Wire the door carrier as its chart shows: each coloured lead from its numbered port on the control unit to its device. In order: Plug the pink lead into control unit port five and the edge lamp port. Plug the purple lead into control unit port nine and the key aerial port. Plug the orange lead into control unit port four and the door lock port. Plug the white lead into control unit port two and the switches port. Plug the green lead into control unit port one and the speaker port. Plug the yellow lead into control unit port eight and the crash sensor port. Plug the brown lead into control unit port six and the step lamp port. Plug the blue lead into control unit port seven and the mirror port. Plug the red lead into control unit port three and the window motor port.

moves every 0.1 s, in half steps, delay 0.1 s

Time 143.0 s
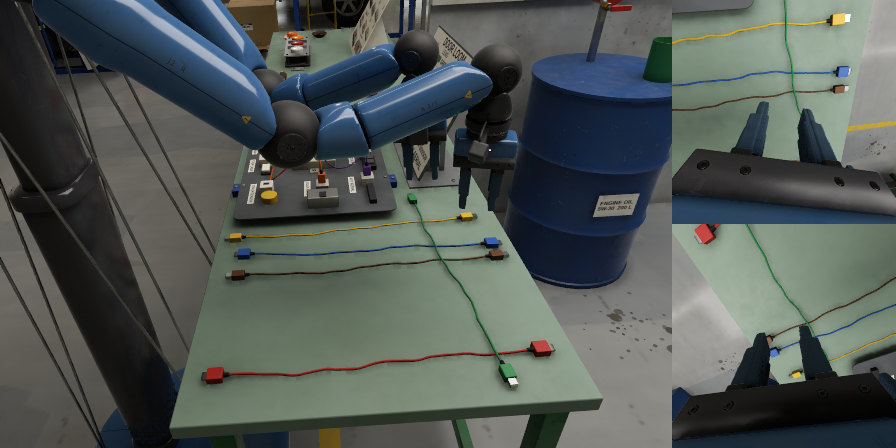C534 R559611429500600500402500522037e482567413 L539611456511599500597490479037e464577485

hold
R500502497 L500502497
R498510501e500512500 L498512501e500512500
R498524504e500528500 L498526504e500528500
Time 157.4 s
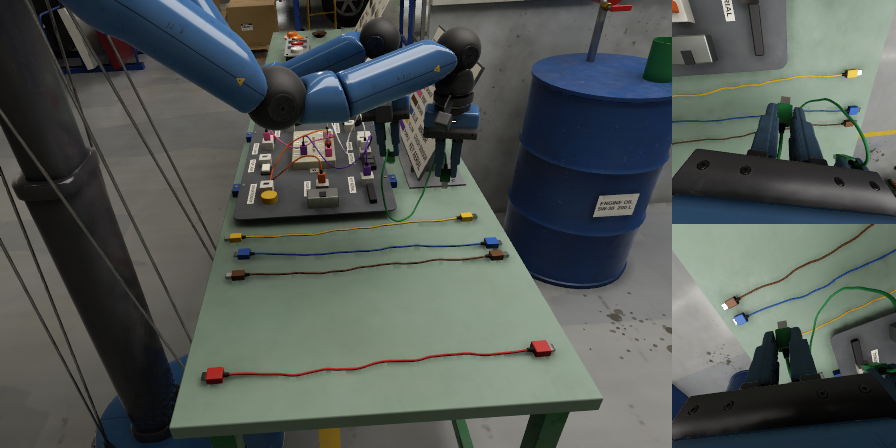C534 R550611463500600500402500519018e474560437 L525611487510599501598490482018e446577510

B486539512
B484542513
B483545514
B483547515
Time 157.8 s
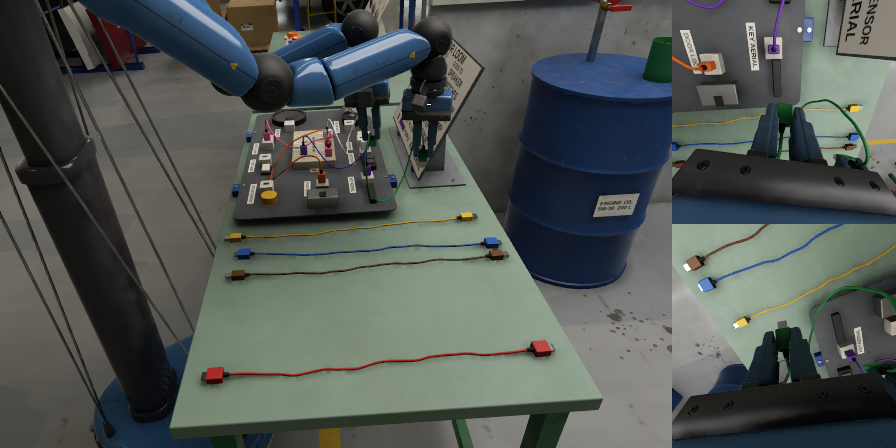C534 R543611484500600500401500515018e469560453 L517611507510599501598490485018e439577524

B482549516
B481550516
B481552516
B480553517
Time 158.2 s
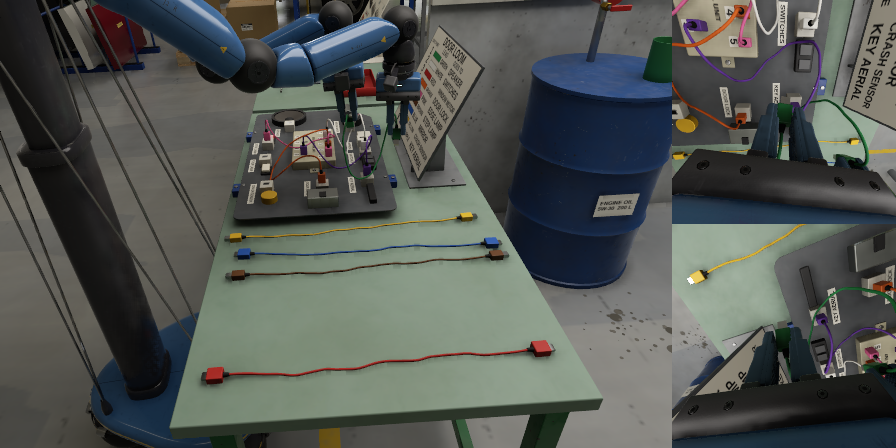C534 R531611513500600500401500510018e460560477 L504611535510599501599490490018e426577548

B480552517
B481551516
B481551516
B481550516
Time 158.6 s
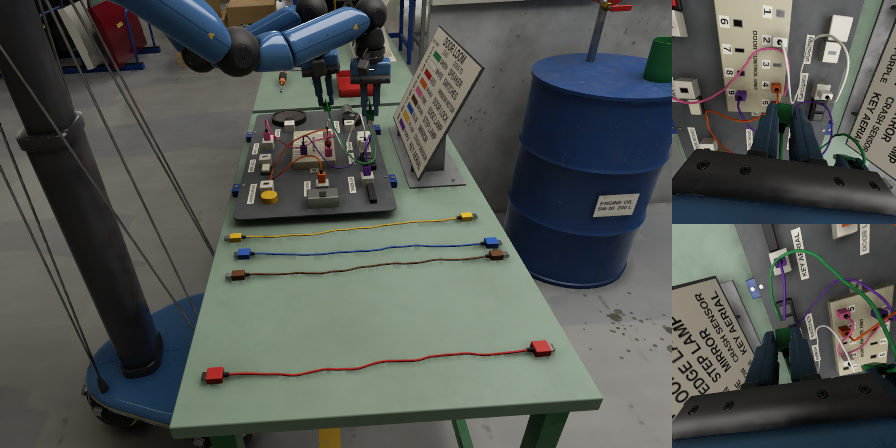C534 R516611547500600500400500505018e446560510 L488611567510599502599490496018e407577578

B482548515
B484545514
B485542514
B485539513
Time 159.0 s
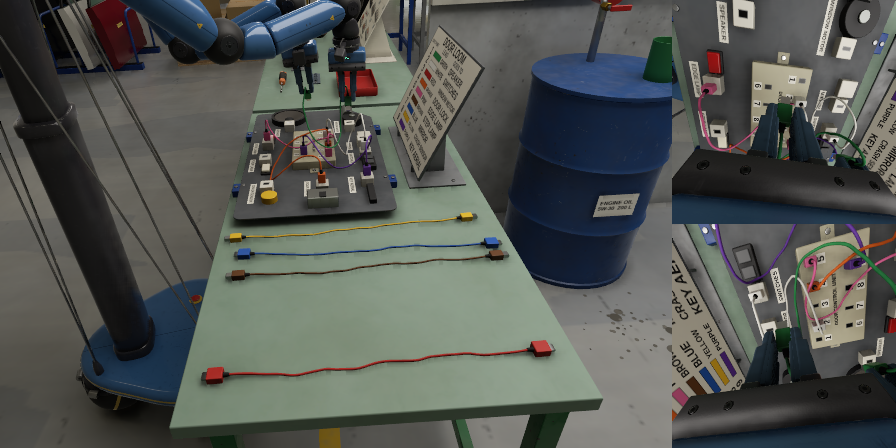C534 R505611569500600500400500501018e437560527 L476610588510599502599490500018e396577594

B486536511
B488532510
B490528509
B492523507
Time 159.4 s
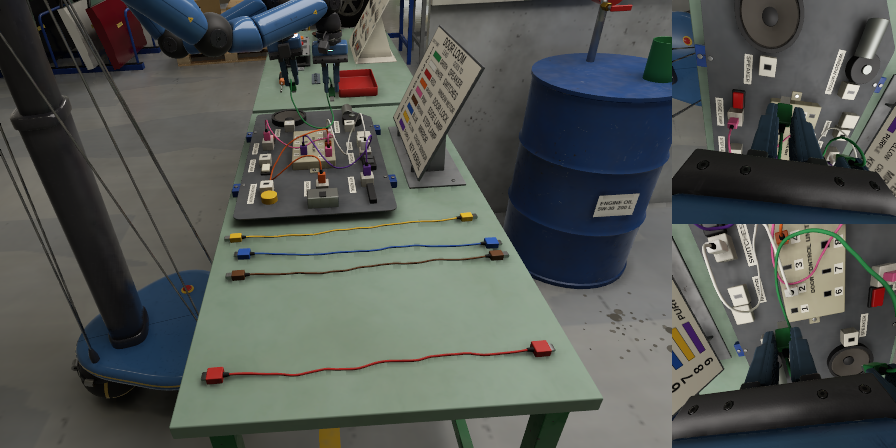C534 R494611588500600500400500497018e428560545 L464610606510599503599490503018e384577610

B493519506
B495514505
B497509503
hold
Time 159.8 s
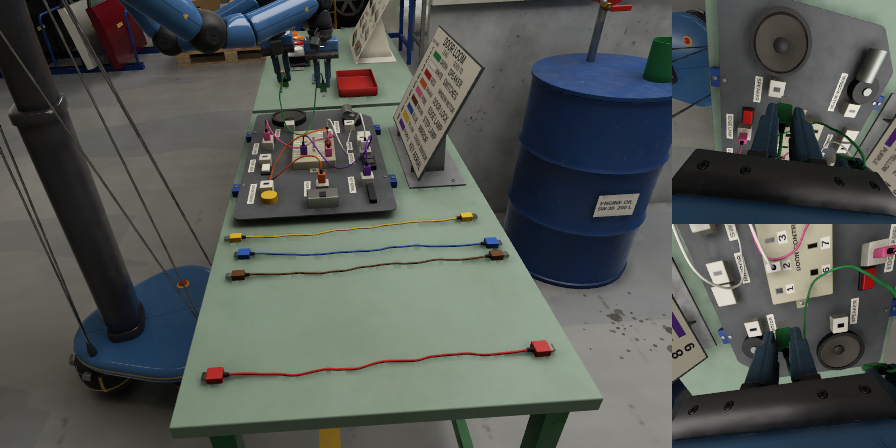C534 R489611598500600500400500495018e422560554 L459610615510599503599490505018e378577618

hold
hold
hold
hold
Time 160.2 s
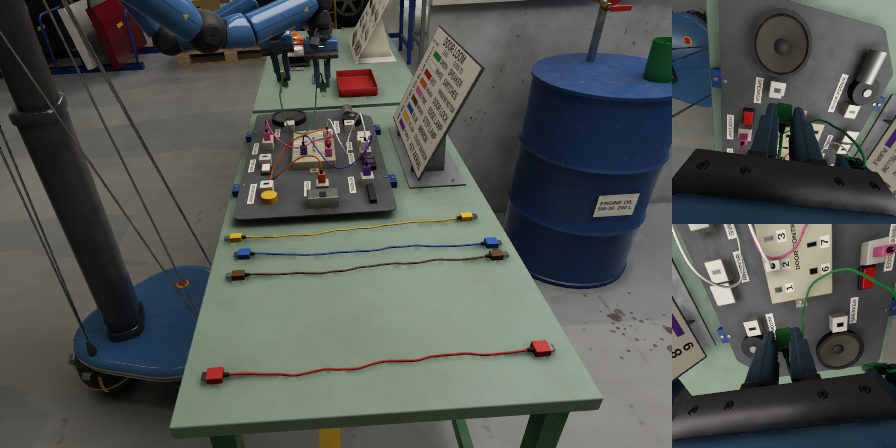C534 R489611597500600500400500495018e422560555 L459611615510599503599490505018e377577619

hold
R499520488520498503500 L495520503480504507500
R500542473539496509500 L495542503461508511500
R500544466547498508500 L497542502454506511500
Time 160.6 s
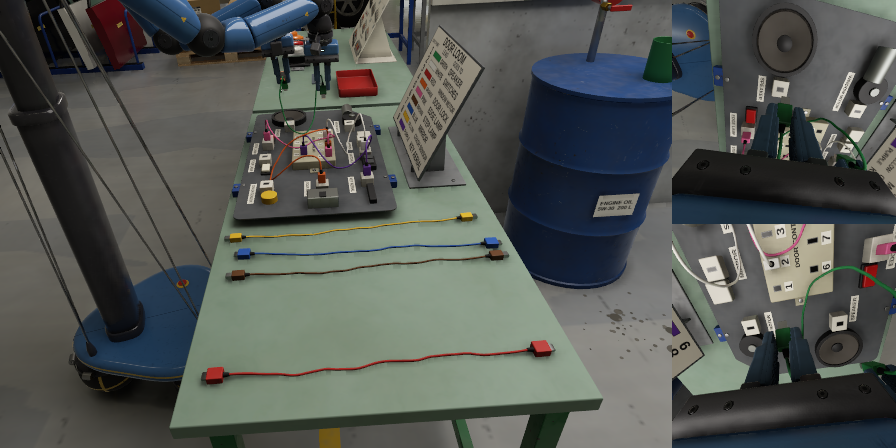C534 R488614596498600510400498494018e421562552 L458614615506600493600494504018e378577620

R501532467547500504500 L500532503451504508500
R500522468547502501500 L498522504451502503500
R500514473545504498500 L497516507452498502500
R499518481535504497500 L498520504463496499500
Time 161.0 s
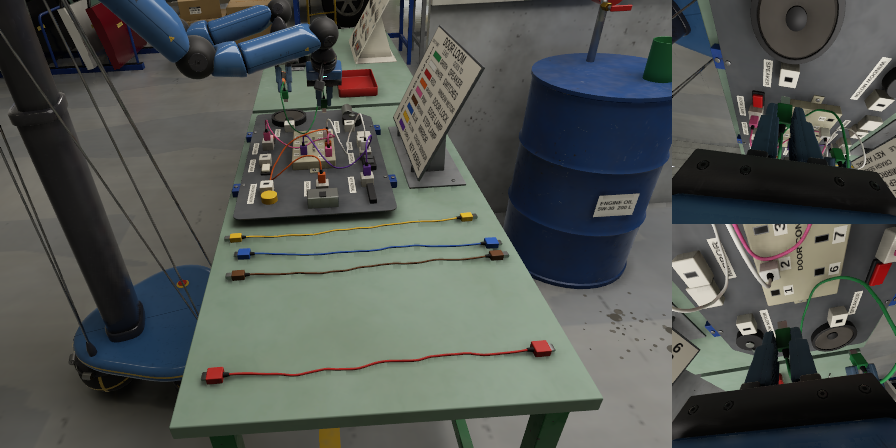C534 R489621589495590544400498494018e417571538 L458621616501590457600500502018e379576628

R500530490523504498500 L503530498474496499500
R504544499512502499500 L505544489487498499500
R505554504 L508552484
R503546505 L506546484
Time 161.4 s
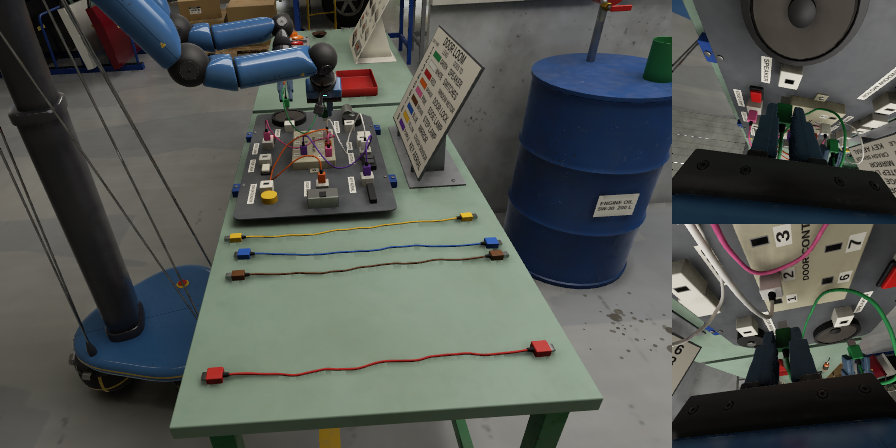C534 R489629587497582557400500495018e414574532 L459629615502582442600500504018e379575632

R500530503 L501530492
R498514501 L500516497
R498504501 L499506498
hold
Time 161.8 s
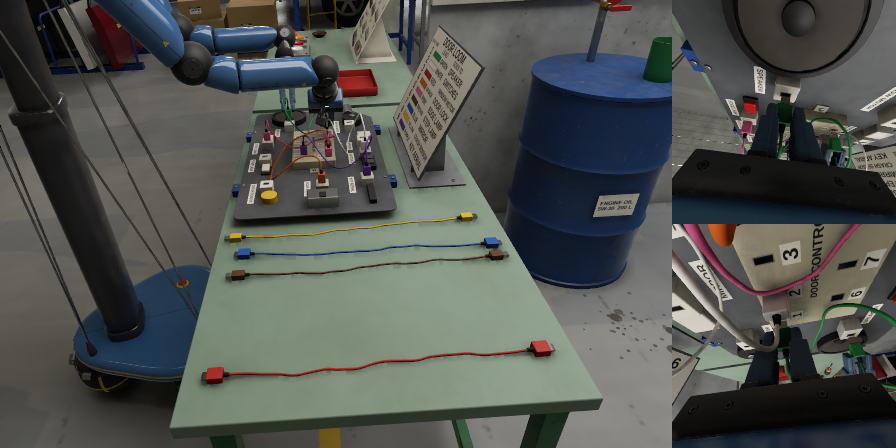C534 R490635588497582557400500496018e415573533 L460635613503582443600500504018e380575631

hold
hold
hold
hold
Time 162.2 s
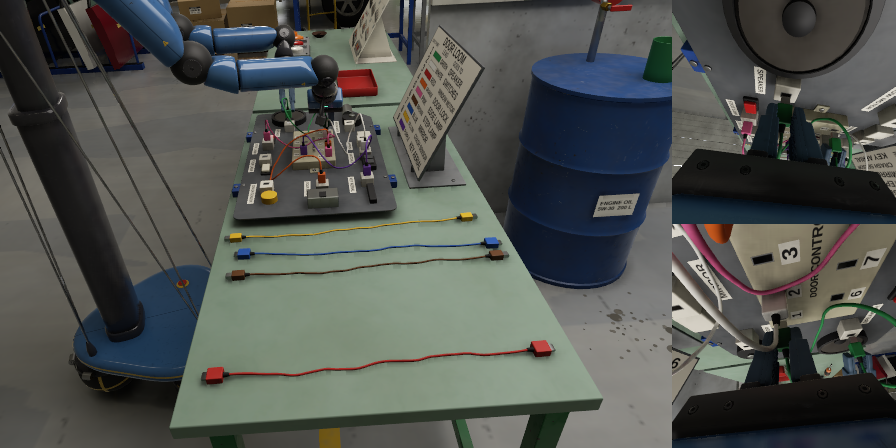C534 R490635588497582557400500496018e416573533 L459635613503582443600500504018e380575631

hold
R499500498 L499498498
hold
hold
hold
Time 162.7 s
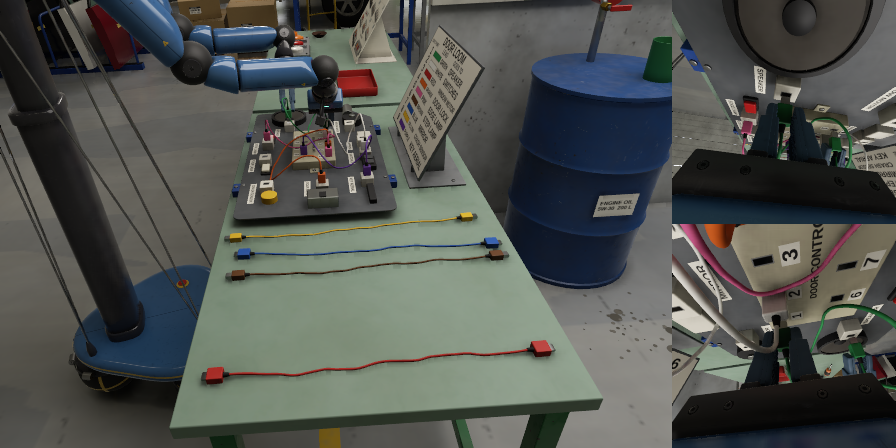C534 R490635588497582557400500495018e416573533 L459635613503582443600500504018e380575631

R500500497502502499500 L502502499
R500502497 L502504499
R502506499 L500506500
R502508499 L500506500
R500508500 L500508500
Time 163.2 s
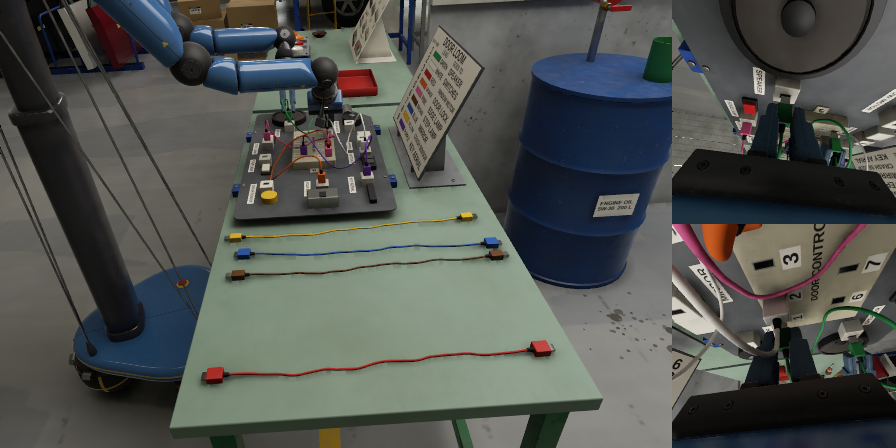C534 R490636587498582558400500496018e416573533 L460636612503582443600500504018e381574631

R500510500 L500510500
hold
hold
hold
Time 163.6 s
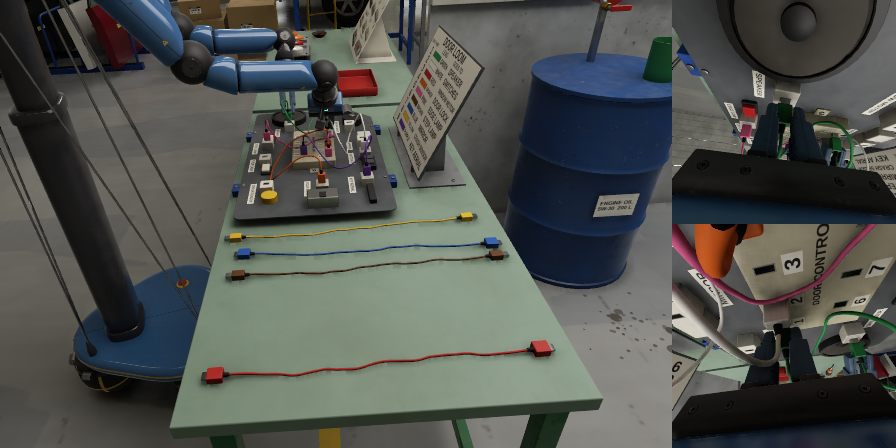C534 R490637587498581558400500496018e416572533 L459637613503582443600500504018e381574631

R500512500 L502512499
R499520498 L500520500
R500522500 L500522500500500500500
R500526500 L502528499
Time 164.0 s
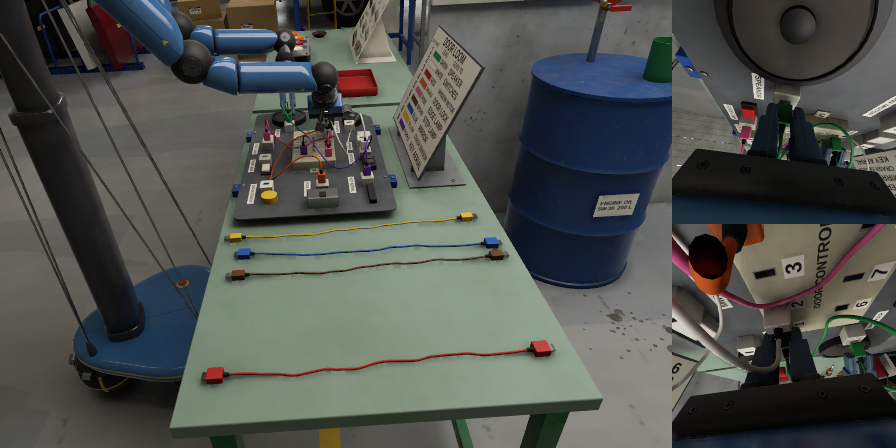C534 R490638587499581559400501496018e416572533 L459638613503581442600499504018e382574631

R500526500 L502526499
R500522500 L502518499
R500506500 L502508499
R500496500 L500498500
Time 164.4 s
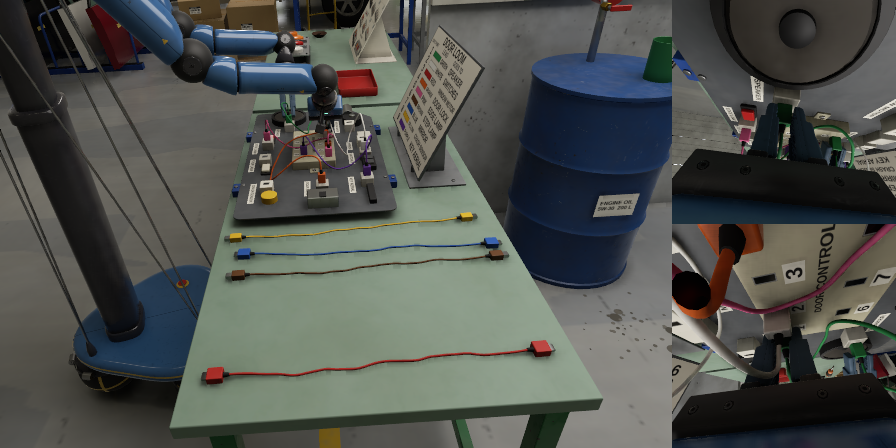C534 R490639587499581559400501496018e417572533 L459639613503581442600499504018e382573632

R499494498 L500496500
hold
L500494500
hold
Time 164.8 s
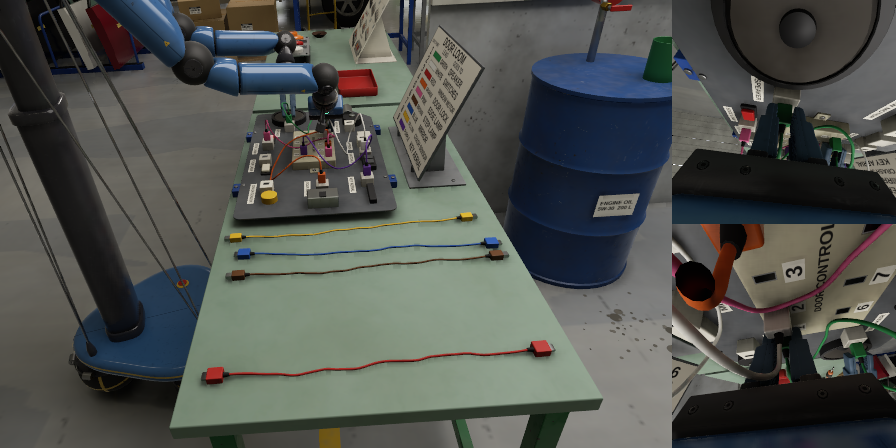C534 R490639587498582558400500496018e416573533 L460639613502582442600500504018e381574631

R499498498 L497498500
hold
hold
hold
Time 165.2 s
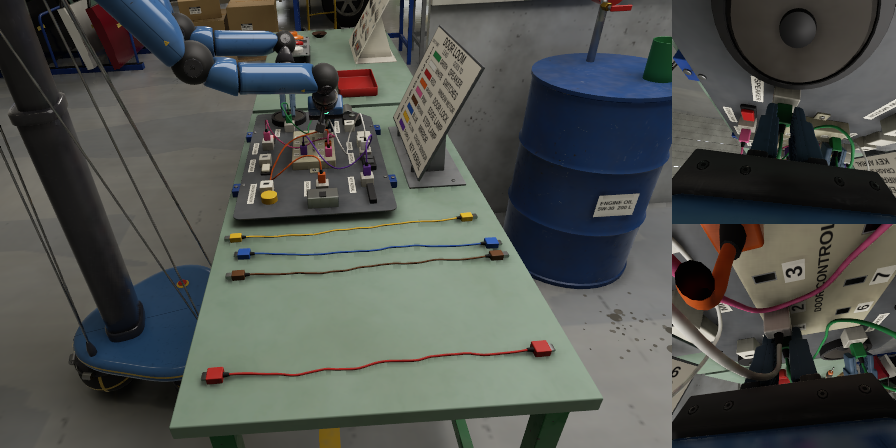C534 R490639587498582558400500496018e416572533 L459639612503582443600500504018e381574631

L499498498500500500500
hold
hold
hold
R497498500500500500514 L497498500500500500514
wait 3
R500500500 L500500500
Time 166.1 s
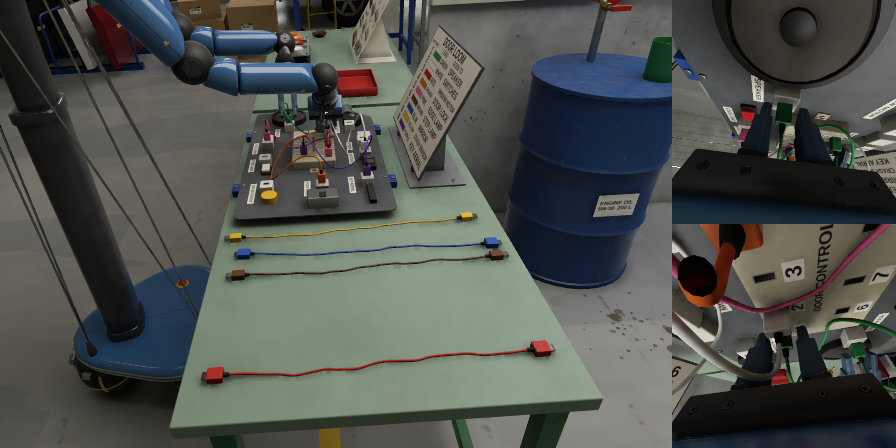C534 R490639587498582558400500496032e416572533 L459639612503582443600499504032e381574631

R501484494497498500500 L500486507501500502500
R501460484496498501500 L502462516504502502500
R501450484488498501500 L502450516513504501500
R498454494480496502500 L500454510522504499500
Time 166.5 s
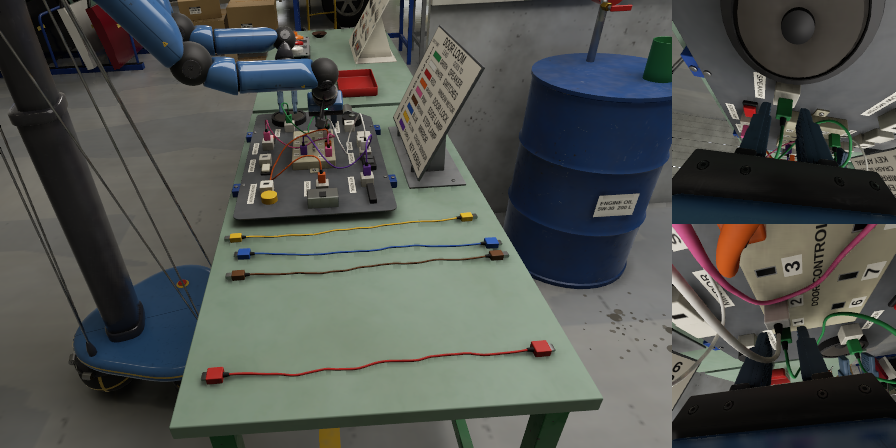C534 R490635586498583556400500496032e415573532 L459635614502583444600500504032e381574631

R496460508472494502500 L499462498530504501500
R497462520465494503500 L500464493537504501500
R500460524460496502500 L505460489542502497500
R501454526457500498500 L506454488545500495500
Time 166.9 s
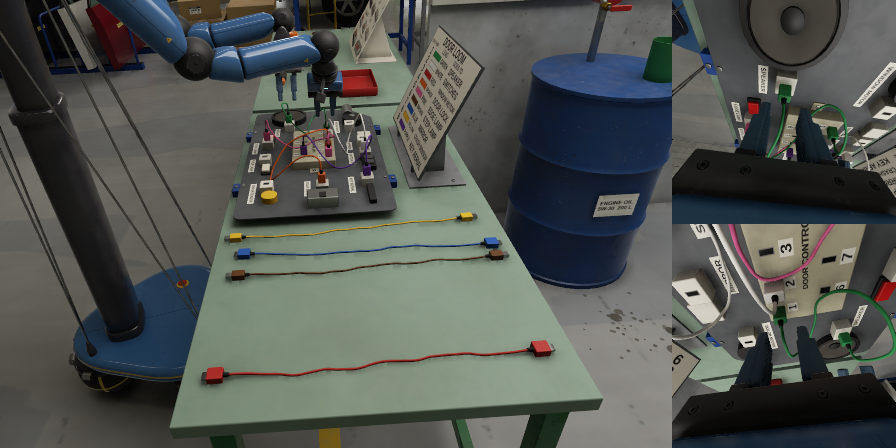C534 R489626587495592538400497492032e417570538 L460626615501593464600500501032e380575627

R500444527457504494500 L504444488545494490500
R500434527459506490500 L500436486542490487500
R497446520470506492500 L497450490529492489500
R497476507 L499478496512498496500
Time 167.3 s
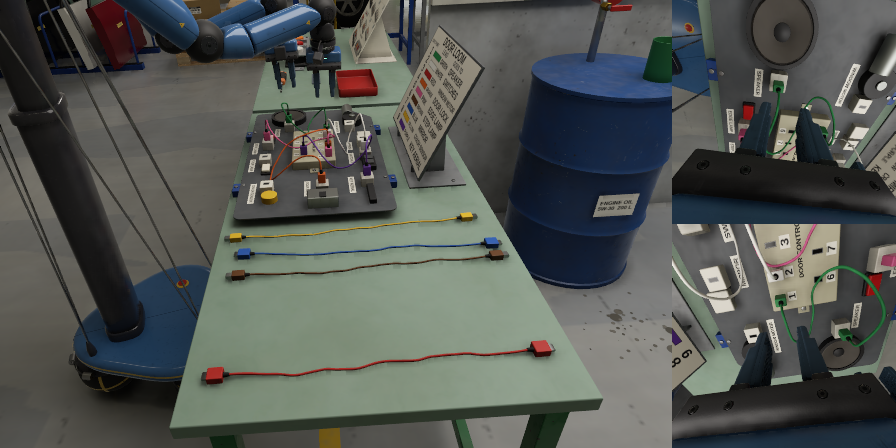C534 R490614593499600506400499495032e421563550 L461614612508600497600492503032e379576619

R500498500497500500500 L500496500503500500500
R503502500 L502500499
L502502499
B501497500
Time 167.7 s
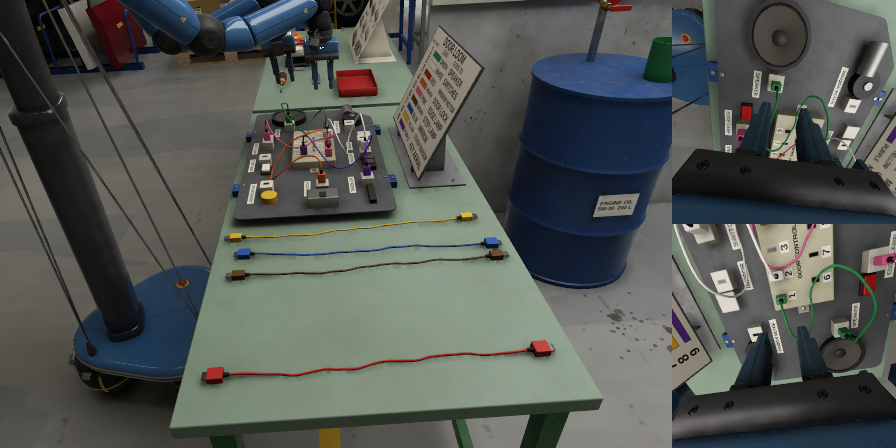C534 R489611594501600500400501497032e421562552 L460611611510599503599490504032e379576617

B504490498
B508481497
B512472496
B515463494
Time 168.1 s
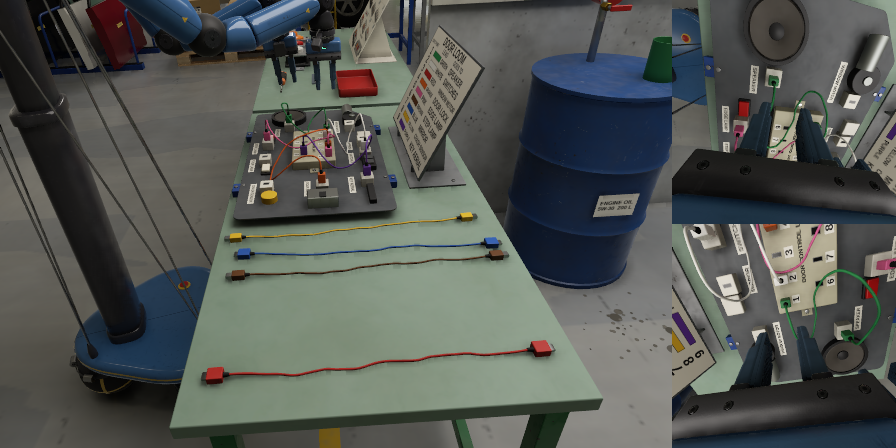C534 R493610589501600500400501497032e427562545 L464610607510599502599490504032e385576611

B518456493
B521450492
B522445491
B524441491
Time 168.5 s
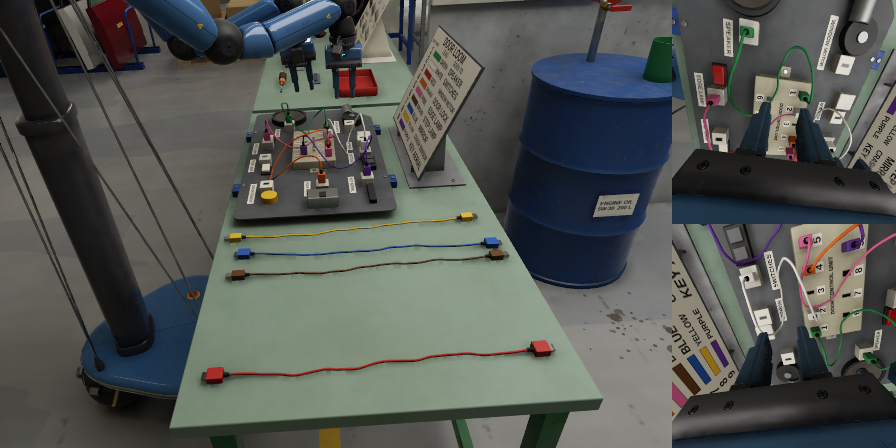C534 R507611570501600500400501499032e437562531 L478611589510599502599490502032e396576597

B525440491
B525440491
B524440491
B523442491
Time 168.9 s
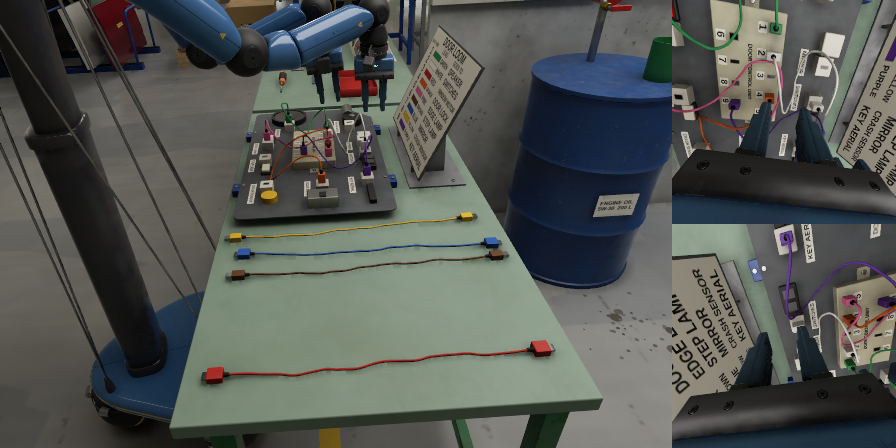C534 R525611543501600500400501502032e454562506 L497611562510599502599490499032e416576573

B521446491
B519452492
B517459493
B514467495
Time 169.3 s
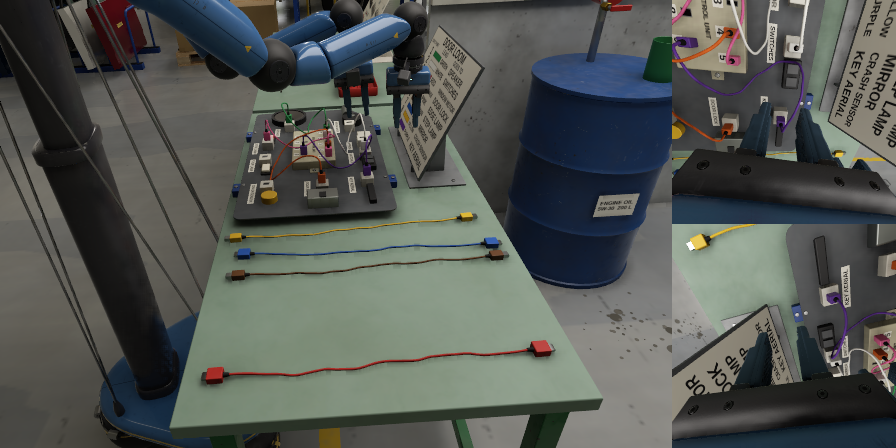C534 R541611517500600501400500505032e469562482 L514611537510599502599490496032e432576550

B511475496
B507484498
B503493499
hold
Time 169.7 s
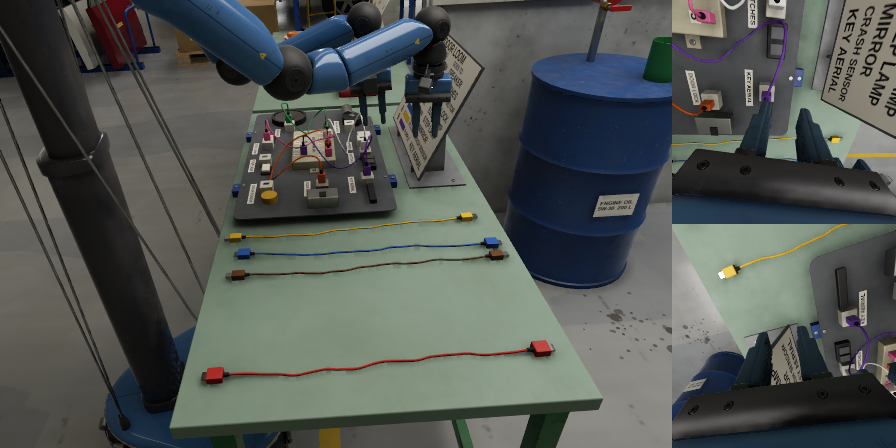C534 R549611505500600501400500506032e477562471 L522611525510600502599490495032e440576539

hold
hold
hold
hold
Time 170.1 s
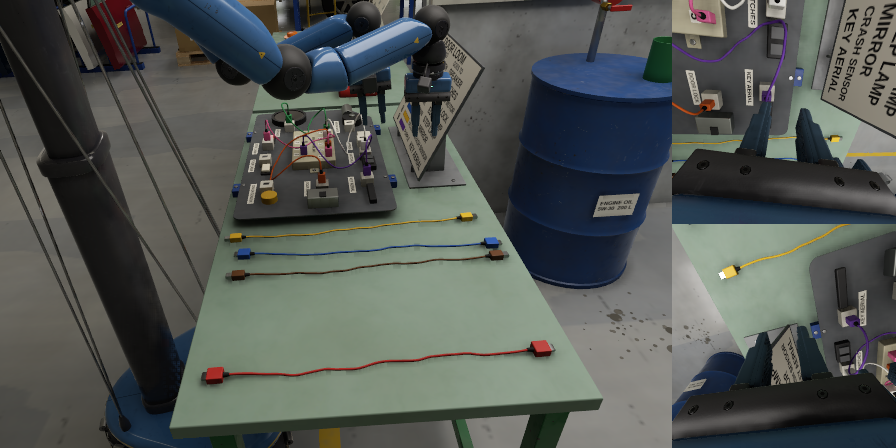C534 R548610506501600500400501506032e477562470 L521611526510599502599490495032e441576539

R529510458499490488500 L483504463496480501500
R553516419497480475500 L460506430492460503500
R554514403493476473500 L449506421491456504500
R548510405491478474500 L446506423489456505500
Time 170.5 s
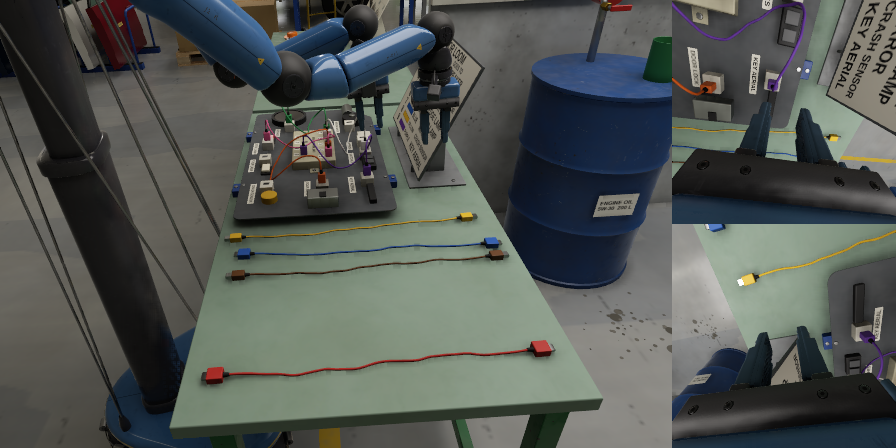C534 R555613497510600500400510498032e475565466 L517612518509600500599491510032e438577537

R540510415491480477500 L446514431490456510500
R531512429489484481500 L449524435492458516500
R523516449491488487500 L448534441495460521500
R516518467493492490500 L446542445496462525500
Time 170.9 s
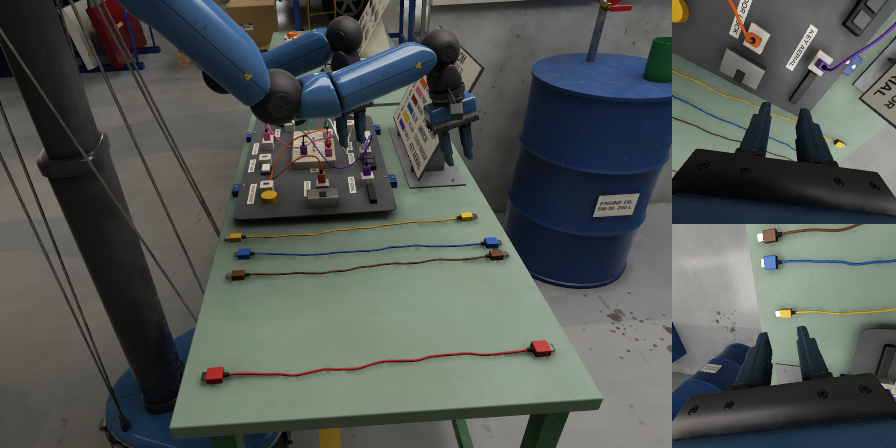C534 R564615478527596496405526482032e472569458 L506615502503600496590500543032e433579533

R509518479495494493500 L444544449497462527500
R504520482497496495500 L442544453499464530500
R503518483497498495500 L440542457502464530500
R504518485497498495500 L439538460504464529500
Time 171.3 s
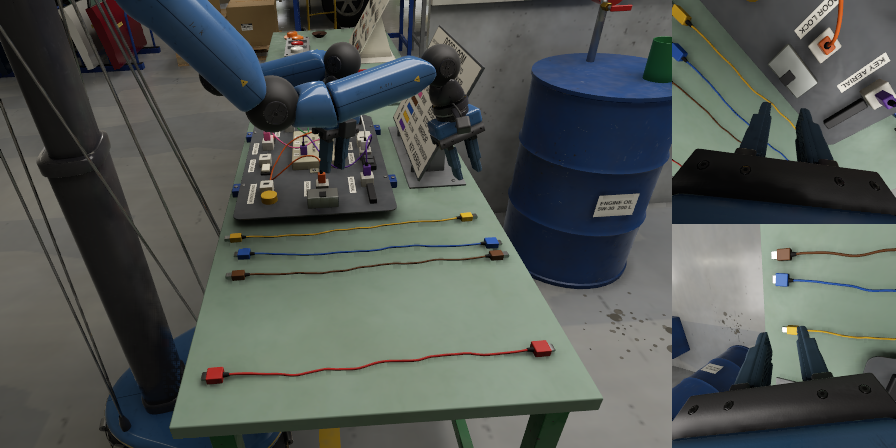C534 R566620471532594493408530476032e470572455 L492626489481598492569519569032e432579529

R505518487498496497500 L436536462508464529500
R505518487498496497500 L437534466511466529500
R502518486496496498500 L436530469514466530500
R501518484496496498500 L436528472515466528500
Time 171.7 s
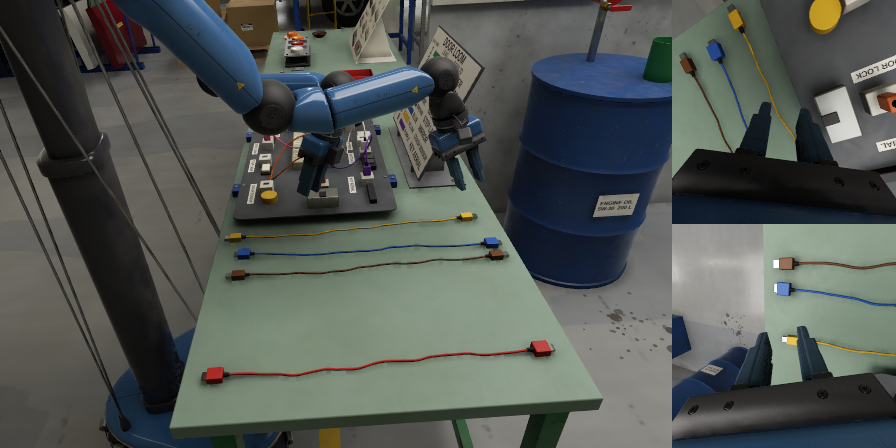C534 R568624469535593492409532473032e469572454 L479633482464593491546526585032e431579527

R502518486498496497500 L435526475518468529500
R502518486498498497500 L435522477520468528500
R502516486497498495500 L436520479521468527500
R502516486497496495500 L436520482522470528500
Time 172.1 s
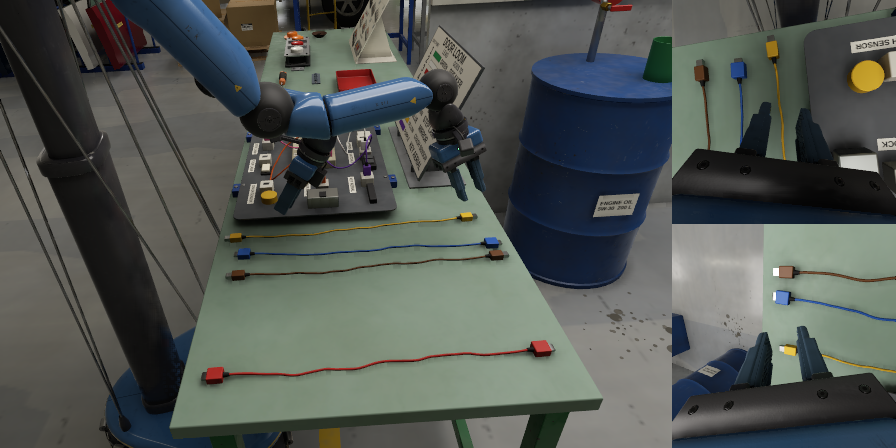C534 R568628465537593491410533470032e468573453 L465639476447584492518520596032e430578525

R501516487498496497500 L437516484525472529500
R501514487498496497500 L442512487525474524500
R500510493 L464506494516484513500
L487502499
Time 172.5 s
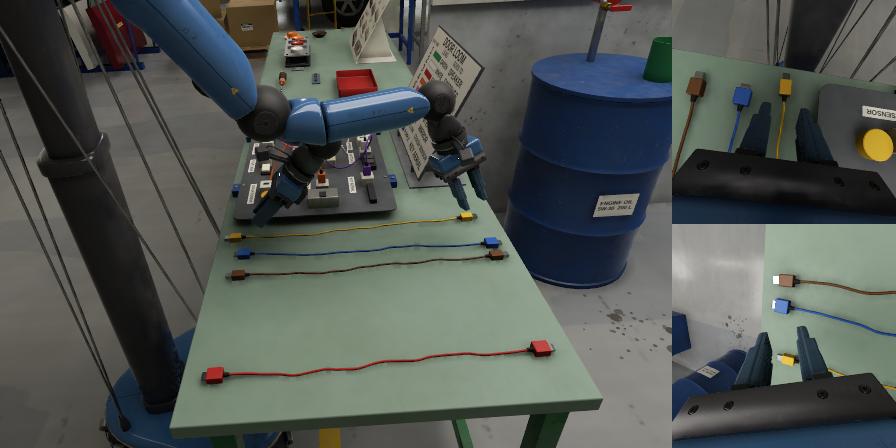C534 R569632462540591490412535467032e467574452 L451643472432573494493502600032e430578522

R500498500
L500500500498500501500
hold
hold
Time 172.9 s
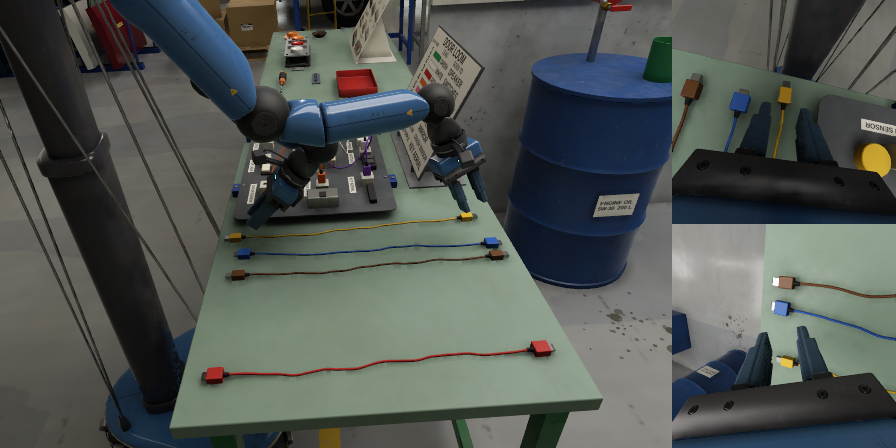C534 R569632462540591490413535466032e467574452 L449643472431572494491500600032e429578522

hold
hold
hold
R500498503
hold
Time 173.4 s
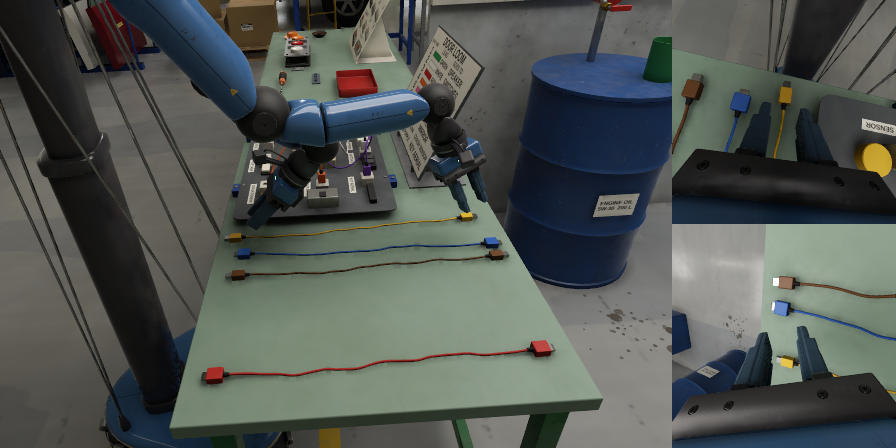C534 R569632462540591490413535466032e467574452 L449643472431572494491500600032e429578522

hold
hold
L476516500500492510500
L451530500498486518500
L454532501497488520500
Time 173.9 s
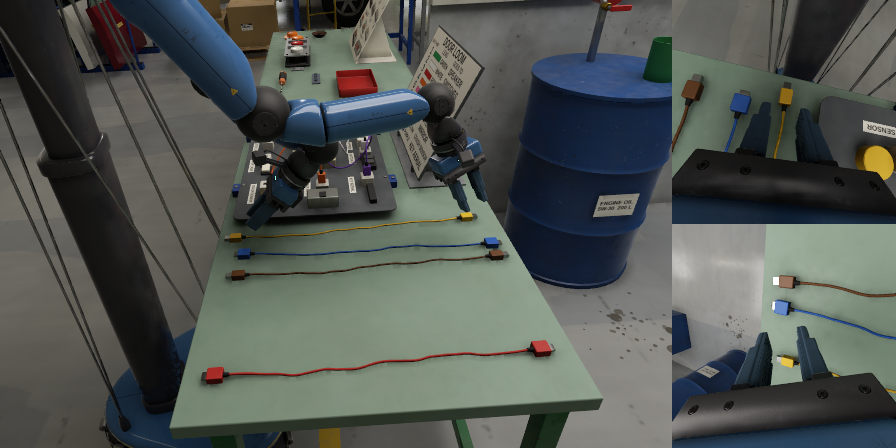C534 R569632462540591490413535466032e467574452 L447645472429570492489500599032e429578523

L472526498497492517500
R500500500 L486522498498496514500
L494518499498500511500
L499510498499500506500
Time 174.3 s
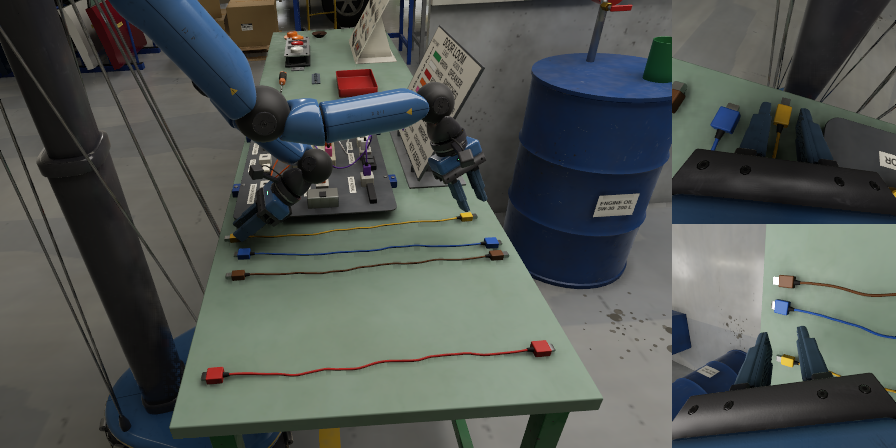C534 R569632462540591490413535466032e467574452 L440652472420558486482500598032e433576520

L500504500
hold
L498500501500500500468
hold
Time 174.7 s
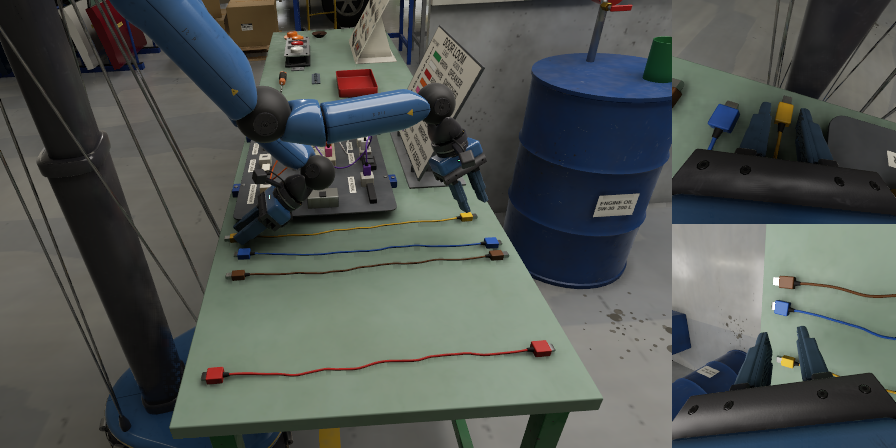C534 R569632462540591490413535466032e467574452 L440653471419557486482500598032e433575520

L500498500
hold
hold
hold
